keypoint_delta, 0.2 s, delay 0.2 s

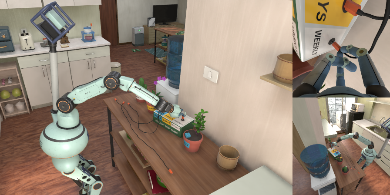R 274 873 1329, 66 60 44, 49 -80 36, 15, tips 0 28 102, 8 2 143, -10 1 143. Base. Camera 1017, 1 48 88, 100 -1 0

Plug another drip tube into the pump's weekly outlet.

R500508500507489504493512494t500500500i491499496m510498495 B500500500
